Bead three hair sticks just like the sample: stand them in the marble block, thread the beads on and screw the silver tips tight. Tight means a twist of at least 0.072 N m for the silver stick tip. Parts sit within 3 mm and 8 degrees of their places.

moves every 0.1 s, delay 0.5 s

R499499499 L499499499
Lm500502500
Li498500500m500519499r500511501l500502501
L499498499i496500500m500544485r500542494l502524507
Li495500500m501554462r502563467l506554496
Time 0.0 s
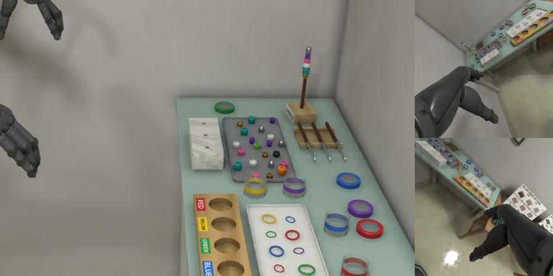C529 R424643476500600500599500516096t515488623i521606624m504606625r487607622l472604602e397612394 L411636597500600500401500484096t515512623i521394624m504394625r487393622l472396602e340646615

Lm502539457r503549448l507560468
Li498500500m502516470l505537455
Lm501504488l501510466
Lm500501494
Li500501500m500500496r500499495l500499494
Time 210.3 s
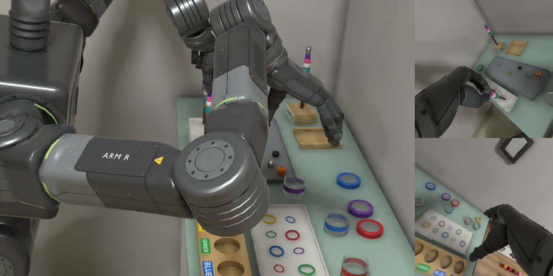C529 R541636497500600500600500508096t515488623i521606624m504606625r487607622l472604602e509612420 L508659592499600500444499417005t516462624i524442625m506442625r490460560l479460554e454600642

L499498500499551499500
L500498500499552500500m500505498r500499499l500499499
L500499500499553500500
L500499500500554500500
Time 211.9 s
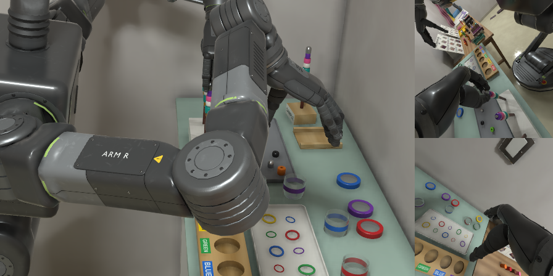C529 R541636497500600500600500508096t515488623i521606624m504606625r487607622l472604602e509612420 L508659593500600500497500600007t515464624i524442626m507442625r490458556l478458551e441618650

L499498498500446500500r500501506l500501504
L499499497500446500500l500500504
L499499498500448499500r500500502l500501504
L500499498500449499500r500500502l501501504
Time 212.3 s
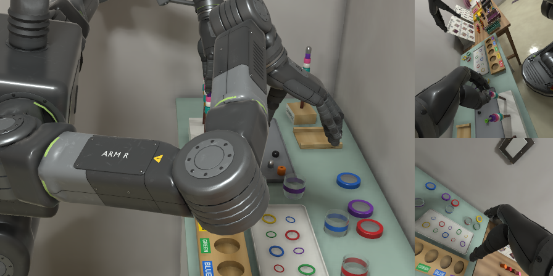C529 R541636498500600500600500508096t515488623i521606624m504606625r487607622l472604602e509612420 L508659593500600501453499588013t515467625i524439626m507438625r490458556l478459551e431625651

Re501500500 L500499499500448500500r500500502e532470496
L501499499500445501500r500500502
L500498499501443501500r500500502
L500499497501443500500e560446474
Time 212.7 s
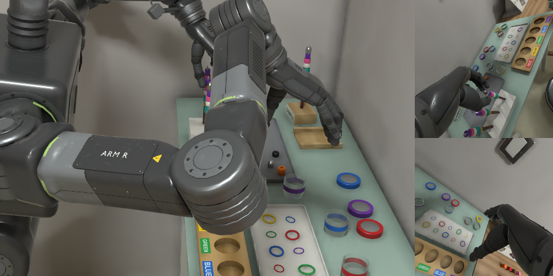C529 R541636498500600500600500508096t515488623i521606624m504606625r487607622l472604602e509612420 L507659592499600500406499534018t515470624i524436626m507436625r490460562l478460556e428627651

L500499497501443500500
L500499499501442501500e553458464
L499499499500444502500t500496500i499505500m500504500e545467464
L499499499501454501500t500495500i499506500m500505500e531472470
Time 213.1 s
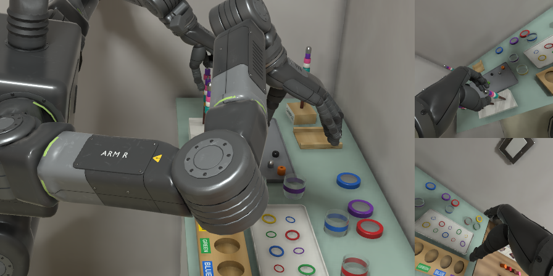C529 R541636498500600500600500508096t515488623i521606624m504606625r487607622l472604602e509612420 L507659592499600499407499463019t515470625i524436626m507436625r490460565l479461559e443613649

L499498499501467501500t500495500i500507500m500505500e518476476
L498499500501482501500t500495500i500507500m500505500
Lt500499500i500507500m500503500
Lt500497499i499503499m500502499
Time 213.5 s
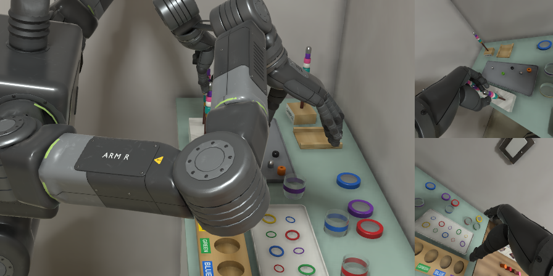C529 R541636497500600500600500508096t515488623i521606624m504606625r487607622l472604602e509612421 L508659592500600499450499414019t515470625i524436626m507436625r490460566l479461559e460600640

L499499500500500500500t501492497i499503498m499503498r500500499l500500499
Lt501486495i499503497m499504497r500500497l500500497
Lt501490497i499503498m500503498l501500497
Li499504498m500504498r500500497
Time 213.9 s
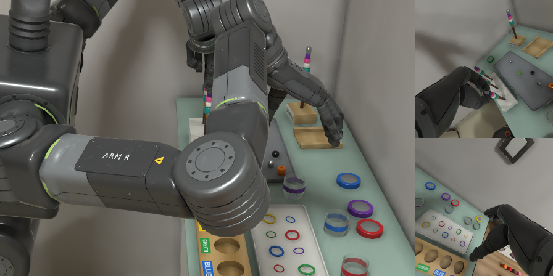C529 R541636497500600500600500508096t515488623i521606624m504606625r487607622l472604602e509612421 L508659592500600500497500400008t515466625i524444627m507442626r490460566l479461559e468591630

L499499499500508500500t501493498i499505498r500500497l501499498
L499499499499518500500t501492498l500500498
L499499500499534500500r500500497l500500498e479508516
L499499500500546499500l500500498
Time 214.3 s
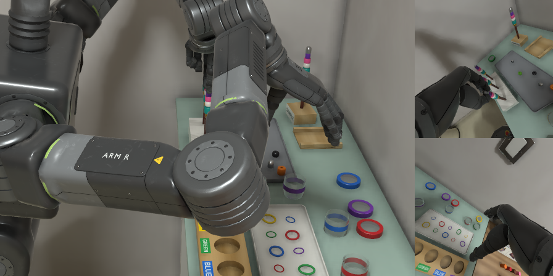C529 R541636497500600500600500508096t515488623i521606624m504606625r487607622l472604602e509612421 L508659592500600500497500400005t515464624i524445626m506442625r490460564l479461557e468591630

L498499500500554499500t500491497m500505498r500499497l500499498
L498499499499557500500t500490497i499505499m500506498l500499498
L499498501500557500500r500499498
L499499501500557499500l500499499
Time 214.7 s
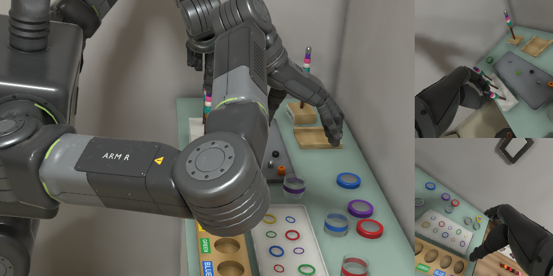C529 R541636497500600500600500508096t515488623i521606624m504606625r487607622l472604602e509612421 L508659592499600500481499402006t515464624i524445625m506442625r490460561l479461555e464592634

L499499501500556499500t499490496r499499499l500499499
L498499500500554499500
L499499500499553499500
L500499499499552499500r500499499
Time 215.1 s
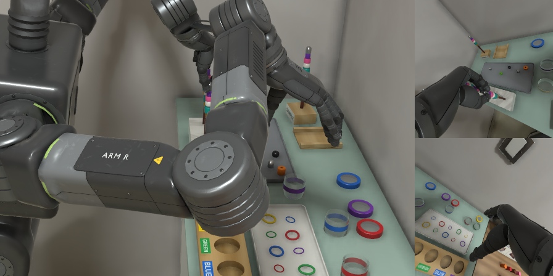C529 R541636497500600500600500508096t515488623i521606624m504606625r487607622l472604602e509612421 L507659592498600499421498439005t516463624i524445625m506442625r490459558l479460552e446607647

L500499500499552500500
L500498500499553500500
L500498500499554500500
L500498499499556500500
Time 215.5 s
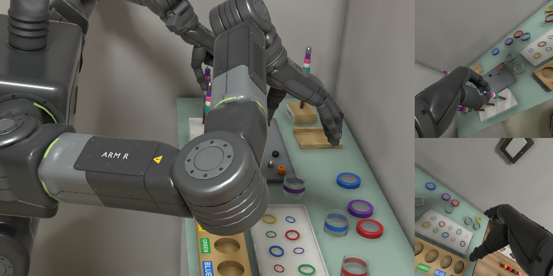C529 R541636498500600500600500508096t515488623i521606624m504606625r487607622l472604602e509612421 L507659592499600501400499509004t516463624i524446625m506442625r490458557l478459551e429626651

L500498499500553500500e532474495
L501498498500544499500
L500498499500532499500t499493498i499503499m500504498
L499499499500518500500t500498500i500501500m500501500
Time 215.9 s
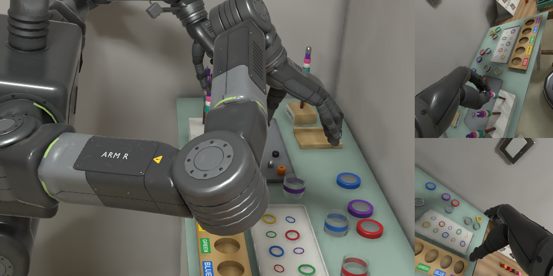C529 R541636498500600500600500508096t515488623i521606624m504606625r487607622l472604602e509612421 L507659593500600501431499572004t516463624i524446625m506442625r490458556l478459551e429626651

L499499499500504500500t500501500i500499500m500499500
L499499499500489500500t500501500i500498500m500498500
L499499499500475500500t500502500i500498500m500498500
L498499499500460500500t500502500i500497500m500497500
